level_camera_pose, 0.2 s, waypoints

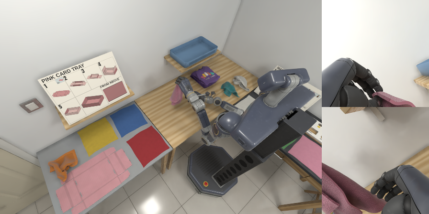R 247 1046 837, -93 17 -31, -32 0 95, 39, tips 15 20 125, 21 74 126, 4 74 125, -12 75 122, -28 77 109. L 161 823 811, -33 52 79, 32 85 -42, 2, tips 14 -43 122, 21 -59 125, 4 -60 125, -13 -54 122, -28 -57 109. Base. Camera 1225, 2 81 58, 100 -2 0
R562762459407517469468500595039t500500500i500500500m500500500r500500500l500500500 L540706453467552579532585458002t500500500i500500500m500500500r500500500l500500500 B500500500

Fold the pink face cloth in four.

R558762459411516458458500591038t500501500i500499500m500499500r500498500l500498500 L540706453467552579532585458000t503491496i499509497m500504498
